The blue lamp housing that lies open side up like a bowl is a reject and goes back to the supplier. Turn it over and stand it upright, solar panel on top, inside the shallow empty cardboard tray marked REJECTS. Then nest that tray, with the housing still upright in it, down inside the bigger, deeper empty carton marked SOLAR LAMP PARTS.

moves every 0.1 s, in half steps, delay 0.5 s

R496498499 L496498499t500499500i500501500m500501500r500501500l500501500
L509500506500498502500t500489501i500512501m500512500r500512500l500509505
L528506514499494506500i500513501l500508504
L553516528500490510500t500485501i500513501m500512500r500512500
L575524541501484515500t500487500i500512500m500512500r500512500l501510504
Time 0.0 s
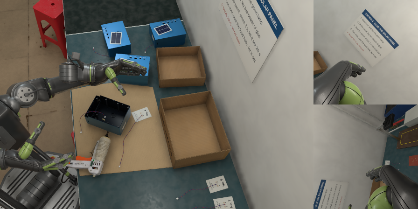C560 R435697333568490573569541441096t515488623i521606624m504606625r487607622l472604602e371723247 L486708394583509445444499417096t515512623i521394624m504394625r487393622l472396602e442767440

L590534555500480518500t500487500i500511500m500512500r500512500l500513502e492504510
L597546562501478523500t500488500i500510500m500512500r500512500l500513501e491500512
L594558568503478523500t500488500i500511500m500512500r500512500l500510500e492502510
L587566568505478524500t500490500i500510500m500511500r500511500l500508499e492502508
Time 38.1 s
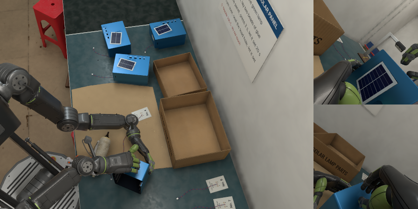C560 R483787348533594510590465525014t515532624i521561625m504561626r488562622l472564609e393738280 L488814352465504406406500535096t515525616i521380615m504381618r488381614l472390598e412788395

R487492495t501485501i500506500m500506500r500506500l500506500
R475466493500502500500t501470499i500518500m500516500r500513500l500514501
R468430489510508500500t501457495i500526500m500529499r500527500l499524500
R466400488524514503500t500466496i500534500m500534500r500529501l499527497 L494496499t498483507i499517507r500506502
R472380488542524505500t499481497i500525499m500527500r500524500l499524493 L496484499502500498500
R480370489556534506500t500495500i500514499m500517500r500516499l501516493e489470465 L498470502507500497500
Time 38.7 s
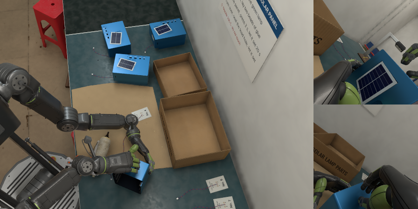C560 R483787348533594510590465525014t515533625i521561625m504561626r488562622l472564609e393738280 L488814352465504406406500535096t515524616i521380615m504381618r488381614l472390598e412788395

R482366490562536505500t499501500i500507498r500511499l501509495e490476471 L500460508522500493500
R478364489563534503500r500508499 L500458510538498486500t500482506i500514505m501508502r501504502
R470368487560532505500 L499460512549498480500e471510541
R464370486560530505500 L495464513554498479500e474506570
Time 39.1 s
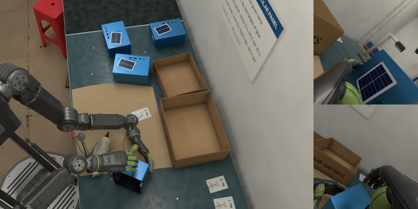C560 R478775346533593515592465517082t516492623i521588626m504589626r487587623l471588609e391734273 L488814352465504406406500535096t515524616i521381616m504381618r488381614l472390598e412788395

R458372485561528503500e493488484 L495466515554498479500e483500568
R452374483559526501500e491466477 L495472515554496479500i499516506m501509502r500506503
R447376482557524500500e486446468 L495478515555496481500
R441378481557522500500e484434470 L493484515555496481500
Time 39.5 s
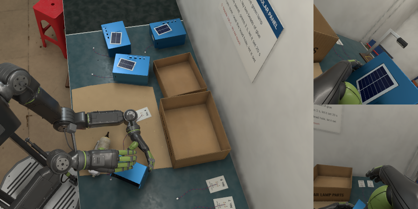C560 R474746344537581545593470479096t515487622i521605624m504606626r487605622l472602603e388729266 L488808353467521408406500534096t514525616i521382616m504382618r488382614l472390598e407790395

R432384481559520501500e477434466 L493490515555496481500t498484506r500507503e501494513
R427386480560518499500e470430467 L494496517555494481500e504494517
R421396479558518498500e471444471 L494504517557492484500
R418404480554516497500 L494506519555494483500
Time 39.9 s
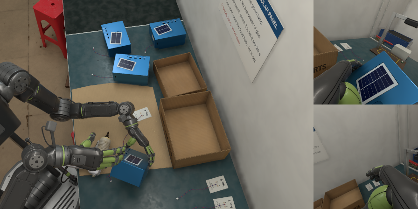C560 R466718342547557568586489450096t515488623i521605624m504606626r487607622l473602604e386726261 L487804357474560424405500532096t515524616i521381616m504381618r488381614l472390598e403791408

R424420483548512498500 L495508515549494484500
R436436486539508498500 L495512513543494489500
R452454487529506498500 L498508510532496493500
R467470493519504498500 L498504508522498493500
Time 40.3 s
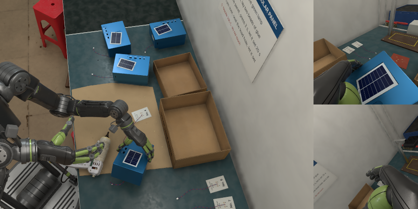C560 R453691338558525577577515437096t515488623i521606624m504606626r487607622l473602604e381711254 L487804361487588455404500528096t515524616i521381616m504382618r488382615l472390598e403790412

R482484496511502498500 L497502503513498497500t497484505r501507503
L496498501
R496498499500500500500
hold
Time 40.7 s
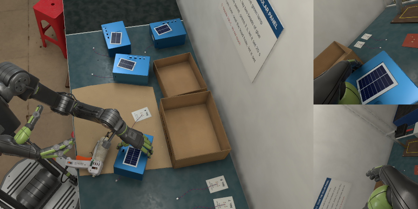C560 R438673334566497575571536439096t515488623i521606624m504606626r487607622l473602604e378705251 L486807366498600490403500523096t515524616i521381616m504382618r488382615l472390598e404789414

hold
L498488508
L500474518500498500500
L501458533500494500500t496486505r500508503
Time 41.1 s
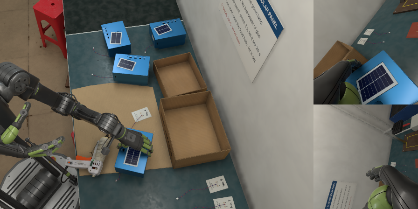C560 R434669333568490573570541441096t515488623i521606624m504606626r487607622l472602604e378705251 L486808368501600501402501522096t516524616i521381616m504382618r488382615l472390598e405789414

L503446542500494498500
L505438550500494498500
L508432559500492500500
L510428566500490500500
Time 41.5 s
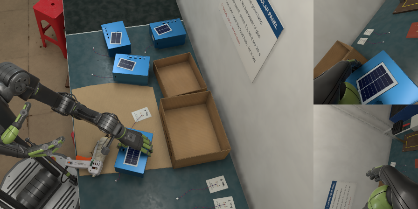C560 R434669332568490573569541441096t515488623i521606624m504606626r487607622l472602603e378704251 L486807368501600501402500522096t516524616i521381616m504382618r488382615l472390598e405789414

L511430570500490500500
L512432574500490500500
R496498499 L514434577498490500500
L517436580498490500500
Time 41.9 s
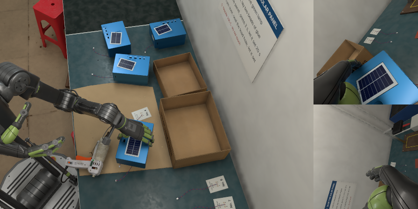C560 R434669333568490573569541441096t515488623i521606624m504606626r487607622l472602603e378704251 L487799375501600501402501519096t515524616i521381616m504382618r488382615l472390598e408787418

L519440582500490500500
L521442582500488500500
L523442581500488498500
L525446581500488500500
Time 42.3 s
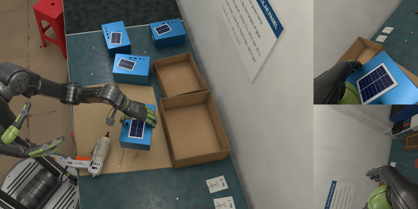C560 R434669333568490573569541441096t515488623i521606624m504606626r487607622l472602603e378705251 L490783392501600501401501511096t514524616i521382616m504382618r488382615l472390598e414782424

L530450580500488500500
L534454581500488500500
L538456580500488498500t498487505i500516506m501510503
L540460578500488498500
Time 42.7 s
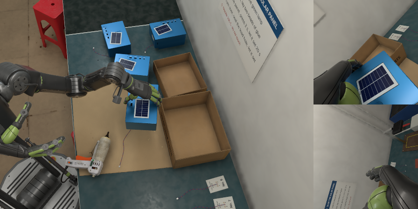C560 R434669333568490573569541441096t515488623i521606624m504606626r487607622l472603603e378705251 L494772408501600500400501504096t514524616i521382616m504382618r488382615l472390598e420776430

L541464574500490498500
L541468573500490498500
L542472569500488498500
L543476565502490498500
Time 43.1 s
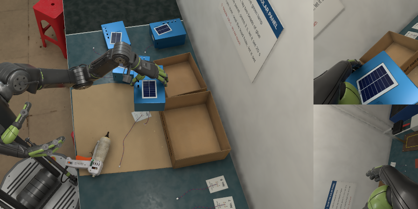C560 R434669333568490573569541441096t515488623i521606624m504606626r487607622l472603603e378705251 L502760428501600499400501494096t514524617i521382616m504382618r488382615l472390598e426767436

L544478561502490498500
L543482558500490498500
L541486554500492498500
L542490552500492498500
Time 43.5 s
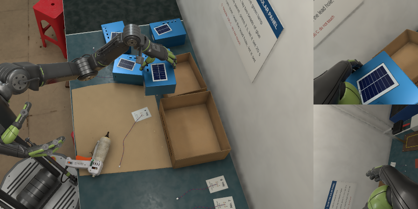C560 R434669333568490573569541441096t515488623i521606624m504606626r487607622l472603603e378705251 L511753444501600499401501486096t515525616i521382617m504383619r488383616l472390598e431757441

L540492550500492498500
L539492545500492498500
L538492543502492498500
L531492535502494498500
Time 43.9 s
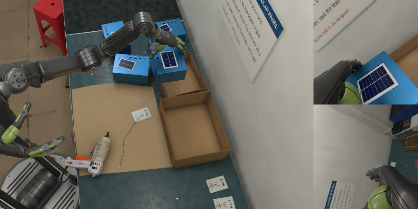C560 R434669333568490573569541441096t515488623i521606624m504606626r487607622l472603603e378705251 L520750457501600499402501479096t515525617i521382617m504383619r488383616l472390598e436745444

L523492526502496498500
L512492513
hold
hold
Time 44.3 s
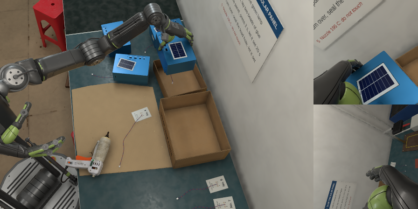C560 R434669333568490573569541441096t515488623i521606624m504606626r487607622l472603603e378705251 L530748470501600498404501472096t515525617i521382617m504383619r488383616l472390598e441733443

L497496495
L497496497500500498500
hold
hold
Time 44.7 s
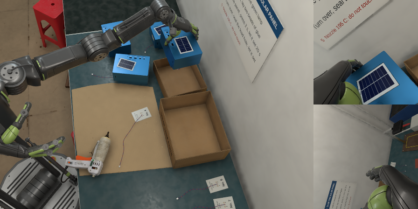C560 R434669333568490573569541441096t515488623i521606624m504606626r487607622l472603603e378705251 L536748477501600498405501469096t515525617i521382617m504383619r488383616l472390598e446721440

hold
hold
L493496496
L491496496
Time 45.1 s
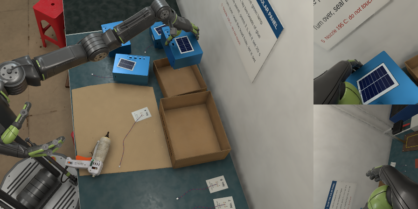C560 R434669333568490573569541441096t515488623i521606624m504606626r487607622l472603603e378705251 L536748477502600499405502469096t515525617i521382617m504383619r488383616l472390598e446721439

Lt499486504i499515505m500508502r500508503
hold
hold
hold
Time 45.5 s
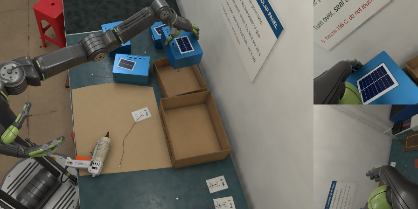C560 R434669333568490573569541441096t515488623i521606624m504606626r487607622l472603603e378705251 L536748477502600499405502469096t515525617i521382617m504383619r488383616l472390598e446721439

R496506499e503508503 L495502497t495487504m501510502r501508503e503502497
R496516499e503518503 L495514497e503514497
R496528499e502530502 L495526497t494487504e500526498
R496538499e502540502 L494536499e500536500
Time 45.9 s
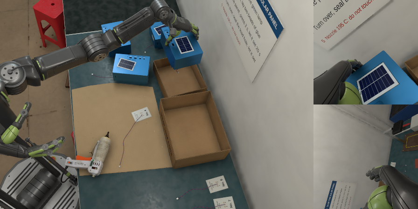C560 R434669333568490573569541441096t515488623i521606624m504606626r487607622l472603603e378705251 L536748477502600499405502469096t517524617i521382616m504382619r488383616l472390598e446722440

R494548499e502548500 L494546499e500546500
R494544499e502544502 L494542499t493487504e500544500
R496542499e502542502 L495538497e500540498
R496536499e503538503 L494534499e500536498
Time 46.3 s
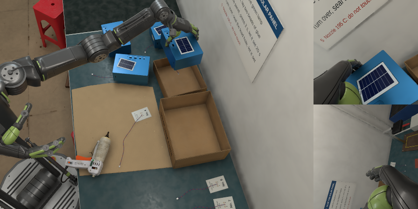C560 R434671333568490573569541441096t515488623i521606624m504606626r487607622l472603603e378706251 L536750476502600499405502469096t518523617i521382616m504382619r488383616l472390598e446724440

R496534499e503536503 L495532497e500534498
R496530499e503532503 L495526497e500530500
R496530499e502532502 L494528499e502530500
R496538499e502540502 L494536499e502536498
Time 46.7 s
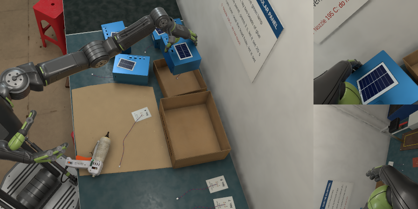C560 R434680333568490573569541441096t515488623i521606624m504606626r487607622l472603603e378716251 L536760476502600499405502469096t516523617i521382616m504382619r488383615l472390598e446733440

R496538499e503540503 L494536499e502538498
R497534497e503538503 L497532497i500517506m501510502r501509504e502534498
R497538497e502538502 L497534497e500536500
R496540499e503540503 L494536499e500538500
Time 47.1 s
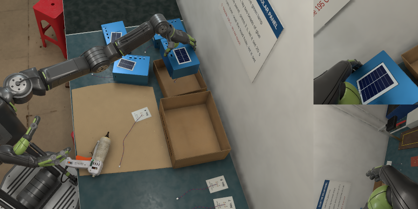C560 R434688333568490573569541441096t515488623i521606624m504606626r487607622l472603603e378724251 L536767476502600499405502469096t515524617i521382616m504382619r488382615l472390598e446741440

R496532499e503534505 L494530499r501511504e500534500
R496534499e503536503 L497534497e500536498
R496536499e502536502 L494534499e500536498
R496532499e503532503 L496530499e500532498
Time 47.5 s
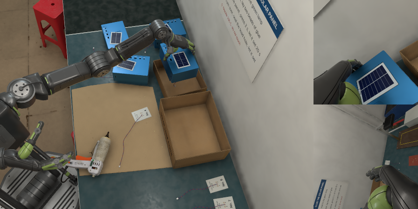C560 R434697333568490573569541441096t515488623i521606624m504606626r487607622l472603603e378732251 L536776476502600499405502469096t515524617i521382616m504382618r488382615l472390598e446750440

R496528499e503530505 L496524499e502528498
R496520499e503526507 L494518499e502522498
R496508499 L494506499
Lt497487504
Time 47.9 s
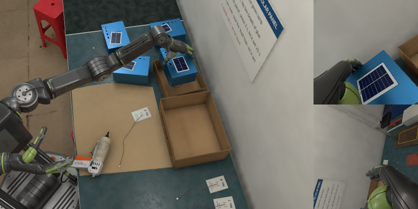C560 R434705333568490573569541441096t515488623i521606624m504606626r487607622l472603603e378741251 L536784476502600499405502469096t514524617i521382616m504382618r488382616l472390598e446758440

hold
hold
hold
hold
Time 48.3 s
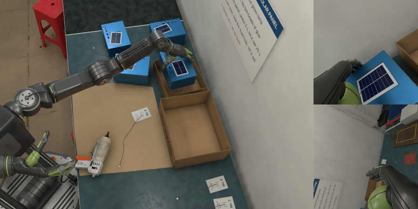C560 R434712333568490573569541441096t515488623i521606624m504606626r487607622l472603603e378748251 L536791476502600499405502469096t514524617i521382616m504382618r488382616l472390598e446765440

L500514502500500502500
L503534505499500504500
L503548503
L498556502
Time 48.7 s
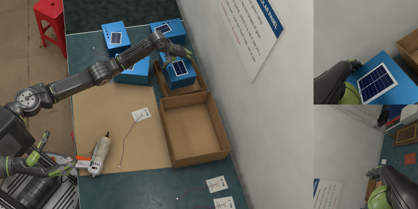C560 R434712333568490573569541441096t515488623i521606624m504606626r487607622l472603603e378748251 L536791476502600499405502469096t515524617i521382616m504382618r488382616l472390598e446765440

L496562501
L494562501
L494554499
L495544497
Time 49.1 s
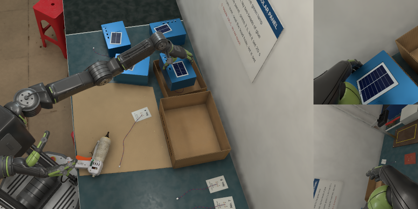C560 R434712333568490573569541441096t515488623i521606624m504606626r487607622l472603603e378748251 L536794477501600499405501469096t515524617i521382616m504382618r488382616l472390598e447763439

L495532497
L497524497
L494510499
hold
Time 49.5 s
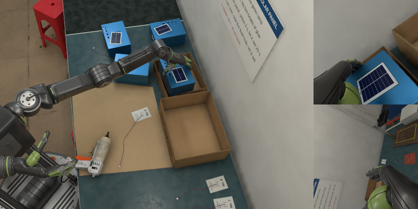C560 R434712333568490573569541441096t515488623i521606624m504606626r487607622l472603603e378748251 L537809478500600499405500469096t515524617i521382616m504382618r488383616l472390598e446769439

L494502499
hold
hold
hold
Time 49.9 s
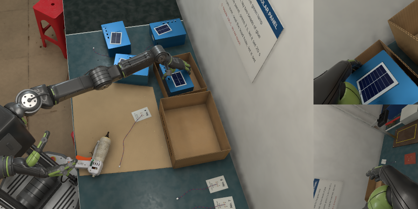C560 R434712333568490573569541441096t515488623i521606624m504606626r487607622l472603603e378748251 L537817478500600499405500469096t515524617i521382616m504382618r488383616l472390598e445773439

hold
hold
Li500518507m501511503r500511504
hold
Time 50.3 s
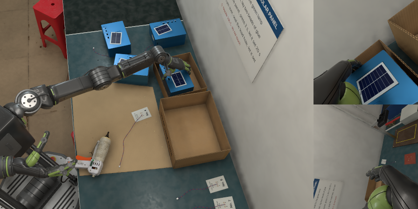C560 R434712333568490573569541441096t515488623i521606624m504606626r487607622l472603603e378748251 L537817478502600499405501469096t516524617i522382617m505382619r488383616l472390598e445773439

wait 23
Lt494487504i499519506r501511504
hold
hold
hold
hold
hold
hold
hold
hold
hold
hold
L495504497t497488505i500517506m501510503r500508503
Lt497495502i500507503m500505501r500504502
Lt500500499i500499500m500499500r500499500
Lt501502499i500497498m500497498r500497498l500497498
Lt502504497i500496497m500496497r500497497l500495496
Lt498506496i500496496m500495495r500495496l499490491
Lt497505496i499496496r500494495
L496496499t497504496i499498498m499498498r499496497l499495495
Lt500500499i500501501r499499498
hold
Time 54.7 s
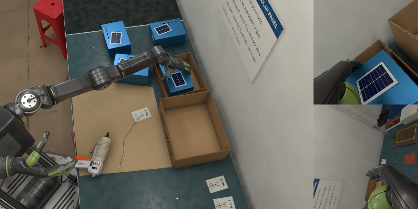C560 R434712333568490573569541441096t515488623i521606624m504606626r487607622l472603603e378748251 L537817478501600499405501469096t516526616i522379615m505380617r488380614l472388597e445773439

Li500501501
L498492500501500494500t501499501
L496488499505500487500
L494484499506500481500
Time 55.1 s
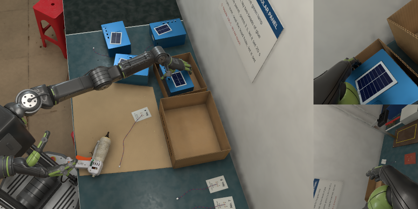C560 R434712333568490573569541441096t515488623i521606624m504606626r487607622l472603603e378748251 L537818478500600499405500469096t514533611i521375611m504375613r488374610l471379589e445773439

L498484500507500477500e468560517
L509482504507500475500
L521486507507500477500
L531490509506500483500
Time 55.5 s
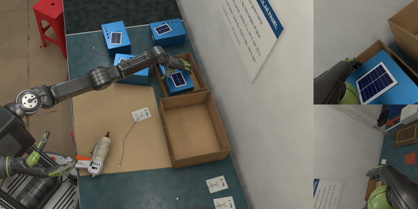C560 R434712333568490573569541441096t515488623i521606624m504606626r487607622l472603603e378748251 L537817478503600499405503469096t515531611i521376612m504376613r487375609l471379589e445774439

L535496510504500491500
L532498511
L525498507t500499501
L512498503500502498500
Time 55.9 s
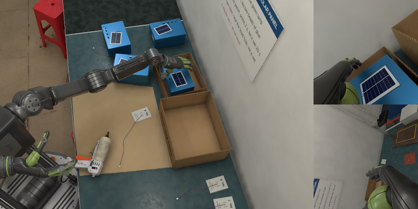C560 R434712333568490573569541441096t515488623i521606624m504606626r487607622l472603603e378748251 L539814478520598505407521470096t515531611i521376612m504376613r487375609l471379589e438787443

Lt500498501
hold
hold
L495480497t499500500i500507505m500507505r500507505l501506506
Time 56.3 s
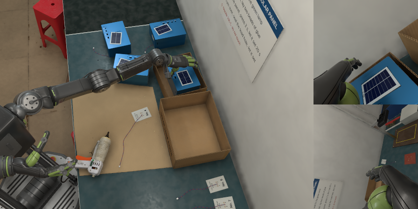C560 R434712333568490573569541441096t515488623i521606624m504606626r487607622l472603603e378748251 L547813481525596507408526470096t515532611i521376612m504376613r487375609l471379589e443780440

L491462496i500512509m500512509r500511509l501510509
L482456496502500500500i500512508m500511508r500511508l501511509
L477460493i500513508m500512508r500512507l500511508
L469472491504502501500i500513506m500512505r500513505l500510507
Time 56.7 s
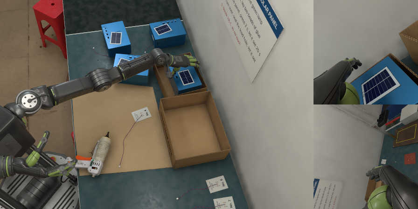C560 R434712333568490573569541441096t515488623i521606624m504606626r487607622l472603603e378748251 L548813481526596507408527471096t516531611i521376612m504376613r487375609l471379589e445775438

L465484490505504503500i500513504m500513503r500512503l500510506
L465494490505504503500i500513502m500512501r500510501l501508505
L467498491505504503500i500509500m500511500r500513500l500506503
L467502491505504503500i500506499m500511500r500513500l500502501
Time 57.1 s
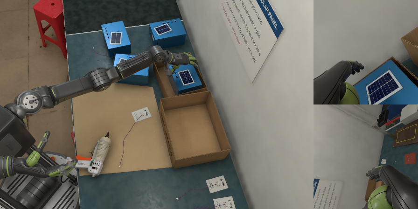C560 R434712333568490573569541441096t515488623i521606624m504606626r487607622l472603603e378748251 L546807481526596508408527471096t515531611i521388621m504387622r487386618l472390598e443778440

L467500491505504503500i500507499m500511500r500513500l500505502
L467500491503504503500i500509500m500512500r500513500l500506503
L467500491503504503500i500510500m500512500r500512500l500516503
L469500491505504503500i500510500m500512500r500512500l500517502
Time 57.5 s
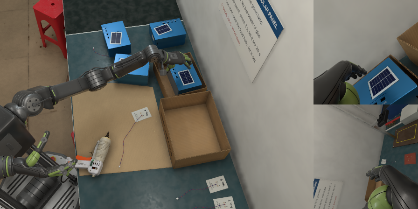C560 R434712333568490573569541441096t515488623i521606624m504606626r487607622l472603603e378748251 L539804479524596511407526474096t515532611i521405627m504402626r487400621l472401605e437786445

L469500491505504503500i500511500m500507500r500505500l500513500
L470500489505504503500i500505500m500506500r500505500l500504500
L468500489505504505500i500506500l500504500
L467498491505504505500t501497502i500502499m500502499
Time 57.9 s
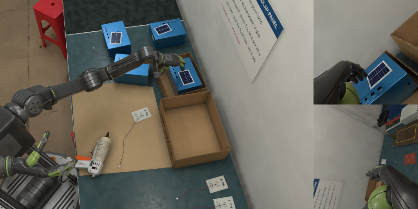C560 R434712333568490573569541441096t515488623i521606624m504606626r487607622l472603603e378748251 L533805477523596514406525478096t515532611i521415626m504416626r487418621l472407608e431791448

L469500491505506503500t501489507i500507499m500503499
L469500491505506503500t500494505i500501500m500501500
L470500489505504503500t500490506
L472500490505502503500t500493504
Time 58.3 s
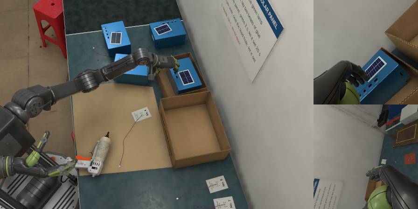C560 R434712333568490573569541441096t515488623i521606624m504606626r487607622l472603603e378748251 L527806475521596518405524482091t515532611i521425626m504427626r487426621l472423609e427796449

L473500492505502503500t500491505
L483498494t500492504
Lt500487504
Lt500486503
